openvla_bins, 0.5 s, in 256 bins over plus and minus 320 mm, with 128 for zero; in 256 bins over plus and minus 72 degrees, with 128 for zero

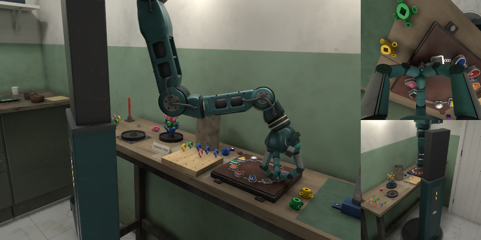R 294 173 792, -1 96 27, -78 -17 60, 9, tips 0 -13 135, 11 6 135, -11 6 135. Base. Camera 1254, 3 -96 -27

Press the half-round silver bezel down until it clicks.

128 130 129 128 128 128 17 128 128 128 127 128 128 128 128 128 128 128 128
